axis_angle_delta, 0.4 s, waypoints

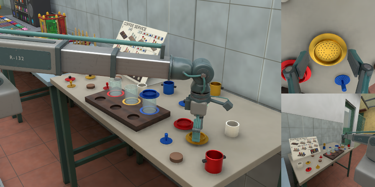R 621 -497 29, 0 0 -100, -80 -60 0, 75. Base. Camera -68 -1116 585, 54 74 -41, 81 -59 -2

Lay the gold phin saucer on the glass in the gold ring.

position: 0.0 0.0 -0.7; gripper: 5.1
